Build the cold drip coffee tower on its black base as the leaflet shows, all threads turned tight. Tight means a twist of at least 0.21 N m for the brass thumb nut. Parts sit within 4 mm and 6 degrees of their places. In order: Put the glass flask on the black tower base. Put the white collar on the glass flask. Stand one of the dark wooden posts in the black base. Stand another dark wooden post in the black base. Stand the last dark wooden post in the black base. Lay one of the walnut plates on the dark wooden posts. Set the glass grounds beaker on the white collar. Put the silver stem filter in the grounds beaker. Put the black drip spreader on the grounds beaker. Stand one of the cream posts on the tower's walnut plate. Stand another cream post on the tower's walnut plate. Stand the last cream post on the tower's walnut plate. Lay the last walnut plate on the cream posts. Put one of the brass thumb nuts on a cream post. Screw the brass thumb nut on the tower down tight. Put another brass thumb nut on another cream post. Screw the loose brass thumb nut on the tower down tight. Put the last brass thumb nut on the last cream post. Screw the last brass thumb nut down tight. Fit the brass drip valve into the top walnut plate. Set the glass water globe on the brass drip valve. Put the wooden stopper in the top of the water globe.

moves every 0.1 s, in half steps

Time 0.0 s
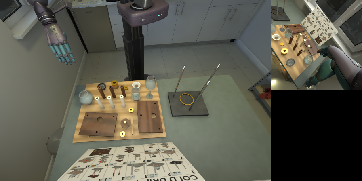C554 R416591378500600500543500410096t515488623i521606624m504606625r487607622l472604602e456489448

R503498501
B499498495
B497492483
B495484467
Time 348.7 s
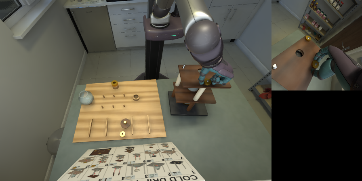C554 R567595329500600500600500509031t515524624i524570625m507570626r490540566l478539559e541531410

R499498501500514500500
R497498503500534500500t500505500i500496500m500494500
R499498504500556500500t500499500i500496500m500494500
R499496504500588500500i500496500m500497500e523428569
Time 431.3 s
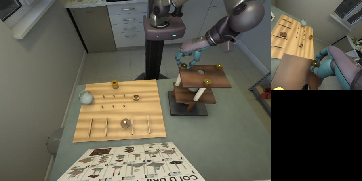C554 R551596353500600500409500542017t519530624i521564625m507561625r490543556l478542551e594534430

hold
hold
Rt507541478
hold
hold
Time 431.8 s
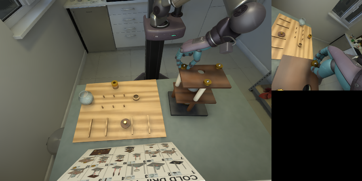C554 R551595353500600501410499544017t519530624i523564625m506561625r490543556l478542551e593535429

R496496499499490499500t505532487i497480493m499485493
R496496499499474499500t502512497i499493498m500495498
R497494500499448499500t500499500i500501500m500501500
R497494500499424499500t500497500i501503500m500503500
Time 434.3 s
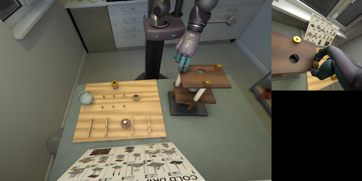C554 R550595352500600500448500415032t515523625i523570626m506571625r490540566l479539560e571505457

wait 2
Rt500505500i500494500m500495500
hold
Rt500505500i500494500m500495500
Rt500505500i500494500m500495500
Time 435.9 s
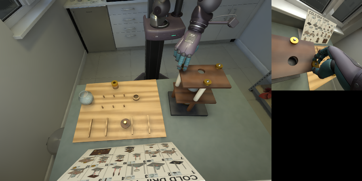C554 R550595352500600500440500420017t513530624i525563626m505562625r491540560l479539555e576508456

R499498501500562500500t509542478i494477490m500481491r500501497l500501498
R497498503500542500500t512542478m500480490
Rt515542478m501479489r499501498
Rt518542478r499501499l500501499
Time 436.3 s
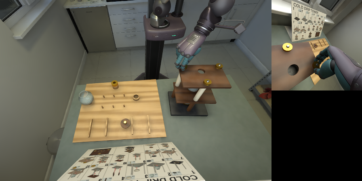C554 R551595351500600499419500442017t506530623i518562625m500562625r490541557l479540552e585513453

hold
hold
Rt517543477i502476490m505482491r500502499l500501499
R494498506500504500500
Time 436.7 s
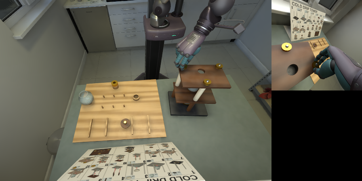C554 R550595352500600500418500443015t509531623i519563626m500559624r490542556l478541551e585513453

R494498503500520500500i500475489m505485492
R497498500500532500500
R497498500500532500500i499473488
Ri503473489m502488494
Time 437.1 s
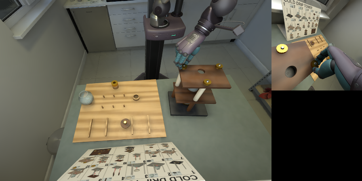C554 R550595353500600500412500453014t512532623i517564625m504557623r490543556l478542551e588516452

hold
Rt512540478i500472488
Rt512537480i495470487m500494497
Rt512536480i495469486m500502502
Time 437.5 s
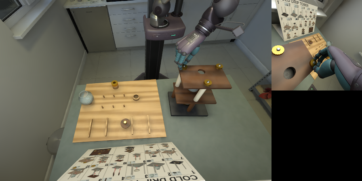C554 R549595354499600500409499458006t512536622i524565626m506548619r490543556l478542551e589517451

hold
Ri495468485m500503502
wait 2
Rt509525489i498478491m500502501
Rt502506498i500494498m500501500
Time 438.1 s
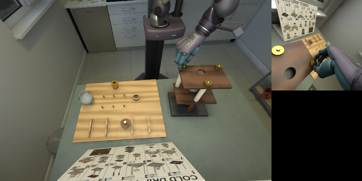C554 R549595353499600500409499458006t512536622i523566626m505549619r490543556l478542551e589517451

Rt500498500i500501500
Rt500497500i499503500m500504501
Rt501493500i499505500m500509502r500500501l500500501
Rt503479501i499517499m501526505r500498504l500498504
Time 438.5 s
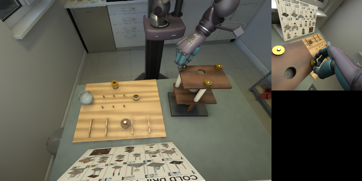C554 R550595353499600500409499458013t512532622i523570626m505551619r490543556l478542551e589517451

Rt503479501i500520498m501537505r500499503l500499503
Rt502486501i500510499m502539506r500498506l501498505
Ri501499500m501521502l500500503
Ri500495501m500500501r500500504l500500503
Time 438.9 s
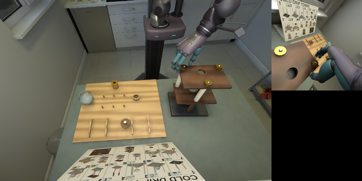C554 R550595352500600500410500457060t514512624i523585625m507590624r490540563l478540556e589517450

Ri500496500m500492500r500500502l500500502
Ri500498500m500492501r500500502
Rr500500502
Rl501500501
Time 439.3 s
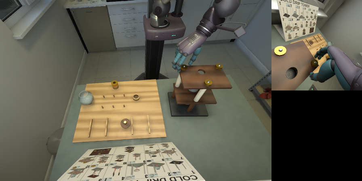C554 R550595352500600500410500457054t515512624i524581625m506582626r490540566l478540558e589517451

Rr500500501
R497496503
R497490503l500499501
R497470503
R497454503
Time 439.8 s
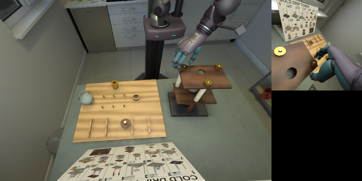C554 R550593352500600500410500457054t515512624i524581625m506581626r490540566l478539560e589516451

R496444501
R487450504500496500500
R466470511500488500500
R439496518500480500500
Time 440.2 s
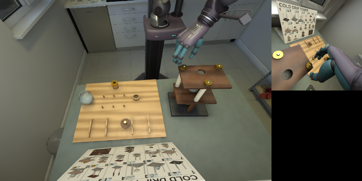C554 R548586353500600500411500454054t515512624i524581625m506581626r490540566l478539560e586514453

R409518528501468499500
R385534534500460500500
R372540539500454500500
R368544540500452500500
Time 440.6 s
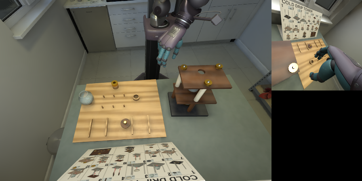C554 R530591358500600500423500436054t515512624i524581625m506581626r490540566l478539560e574507456

R368544540500452500500
R370544539500454500500
R377540537497456500500e398478499
R387536536497460500500e408486495
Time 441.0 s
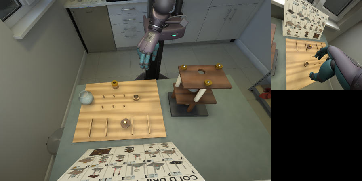C554 R511599363501600501442501419054t515512624i524581625m506581626r490540566l478539560e557501456

R394532535499462501500e415492491
R395530533499464501500e415496488
R397532532499464501500e415500482
R392532533499462501500e415506477
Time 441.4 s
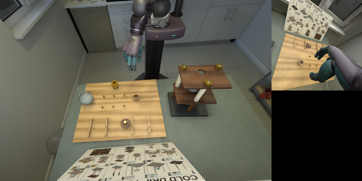C554 R495604368501600501459501409054t515512624i524581625m506581626r490540566l478539560e544501454

R387534533499460501500e413512471
R380538534499458501500e404518465
R375544536497454500500e391526464
R377556537497456500500e383536461
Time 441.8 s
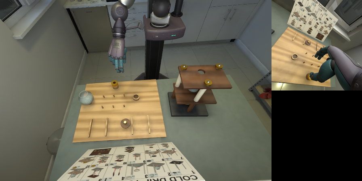C554 R476611373501600501481501402054t515512624i524581625m506581626r490540566l478539560e529503449

R384572536497458500500
R402594532499464501500
R423612525499472501500
R449620517499482501500
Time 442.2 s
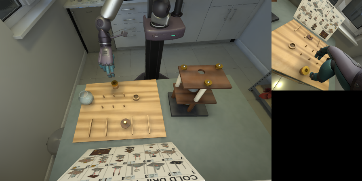C554 R461625377500600500500500400054t515512624i524581625m506581626r490540566l478539560e511511442

R473614510
R490594507
R499570504
R501542504
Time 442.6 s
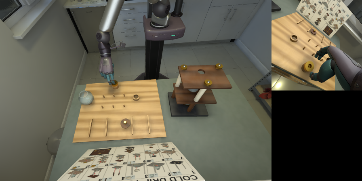C554 R458640378500600500502500400054t515512624i524581625m506581626r490540566l478539560e499519438

R503522503
hold
hold
R500498503
R500498503500498500500
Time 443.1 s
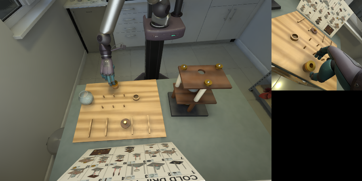C554 R459642378500600500502500400054t515512624i524581625m506581626r490540566l478539560e497521437

hold
hold
R501498501
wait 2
R504498501
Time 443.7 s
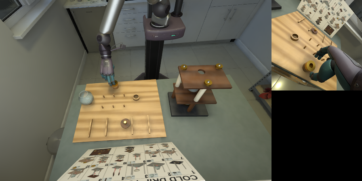C554 R458642378500600500503500400054t515512624i524581625m506581626r490540566l478539560e497521437

R506498500
hold
hold
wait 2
R501510501
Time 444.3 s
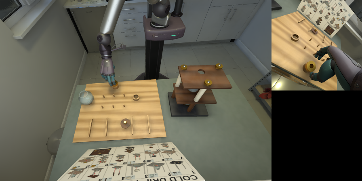C554 R459642378500600500503500400054t515512624i524581625m506581626r490540566l478539560e498521437

R500524503
R500538503
R500544503
R501538501e482524487
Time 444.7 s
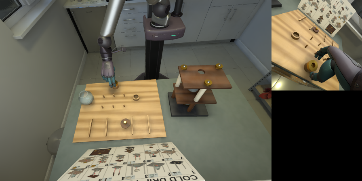C554 R459647378500600500503500400054t515512624i524581625m506581626r490540566l478539560e495524436

R503528503
R503516503
hold
hold
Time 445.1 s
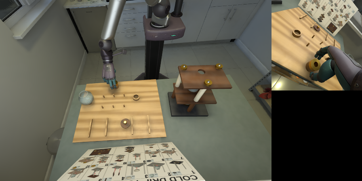C554 R459651378500600500503500400054t515512624i524581625m506581626r490540566l478539560e493526435

hold
hold
Rt500505501i500495500m500494500
hold
Rt500505500i500495500m500494500
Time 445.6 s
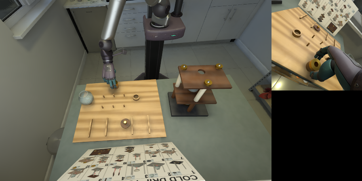C554 R459651378500600500503500400046t515516625i524577626m506577626r490540566l478539560e493526435

Rt500504500i500495500m500494500
Rt500504500i500495500m500494500
Rt500504500i500495500m500494500
Rt500505500i500495500m500499500
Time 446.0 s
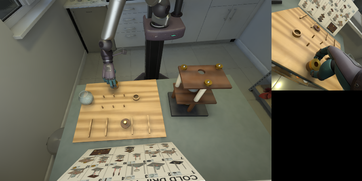C554 R459651378500600500503500400037t515519625i524572626m506571626r490540566l478539560e493526435

Rt500500499i500494500m500499499
Rt501505499i500498499m500496498
Rt501513498i499496499m500492498r500500497l501501498
Rt501516497i499496498
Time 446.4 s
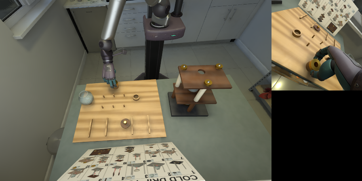C554 R459651378500600500503500400035t515520625i524570625m507569625r490540566l479539559e493526435

R501498501t501514497i499495499r500500497l501500497
R501490501r500500497l500500497
R501474501i499494499m499493498r500500497
R501458501r500500497l500500498
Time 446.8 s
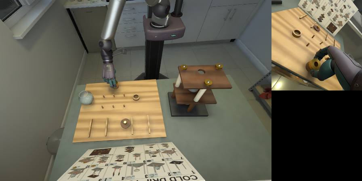C554 R459650378500600500503500400034t515521624i523571625m506570626r490540561l479540556e493525435

R501444501t500513497i499493498m500492497r500500497l501501498
R501434501t500514497l501501498
R501426501t501516497i500492498m500491497r500501497l500501498
R501430501t501518496l500500498
